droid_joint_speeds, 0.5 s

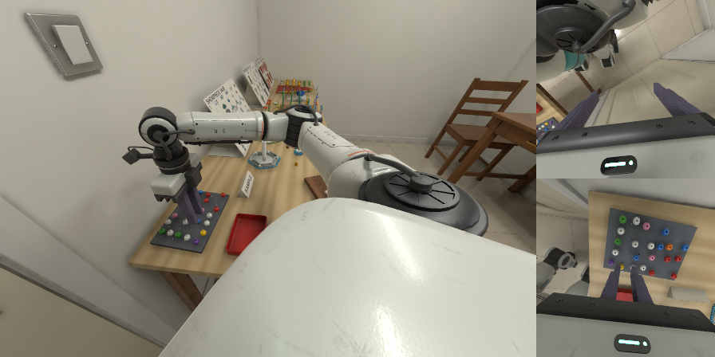R joints 80 52 -75 104 -94 99 28, 454 -258 84, -1 0 -100, 38 -92 0, 24. L joints 21 116 29 136 -35 101 -126, 195 285 290, 0 0 -100, 0 100 0, 128. Torso joints 288. Base. Head -60 39. Camera 113 -74 488, 39 -67 -63, -87 -50 0

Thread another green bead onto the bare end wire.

[-0.03, -0.35, -0.08, -0.34, -0.11, -0.08, -0.28, 0.81, 0.00, 0.00, 0.00, 0.00, 0.00, 0.00, 0.00, 0.00, -0.001, 0.000, 0.000, 0.000, 0.00, 0.00]
